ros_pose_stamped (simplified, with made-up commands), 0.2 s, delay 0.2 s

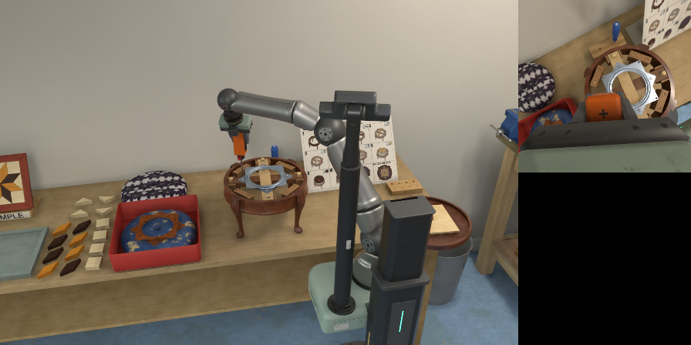R 498 379 368, 39 -17 -90, -41 -91 -1, 42. Base. Camera -1092 526 1224, 84 -11 -53, -16 -99 -5
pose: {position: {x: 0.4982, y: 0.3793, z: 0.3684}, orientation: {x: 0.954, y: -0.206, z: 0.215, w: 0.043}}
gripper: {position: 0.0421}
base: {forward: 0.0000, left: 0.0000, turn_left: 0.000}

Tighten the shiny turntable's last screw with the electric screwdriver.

pose: {position: {x: 0.4996, y: 0.3800, z: 0.3569}, orientation: {x: 0.955, y: -0.206, z: 0.208, w: 0.045}}
gripper: {position: 0.0318}
base: {forward: 0.0000, left: 0.0001, turn_left: 0.000}
